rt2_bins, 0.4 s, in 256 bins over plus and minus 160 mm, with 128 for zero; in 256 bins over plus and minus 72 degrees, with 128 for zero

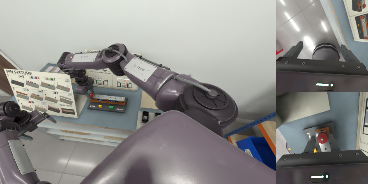R 641 -179 91, 0 0 -100, 40 -92 0, 38. L 621 129 106, 0 0 -100, 0 -100 0, 110. Base. Head -49 52. Camera 107 -58 681, 40 -47 -79, -76 -65 0

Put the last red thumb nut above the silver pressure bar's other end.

0 127 127 135 128 128 128 168 128 128 128 128 128 128 0 128 128 128 128 128
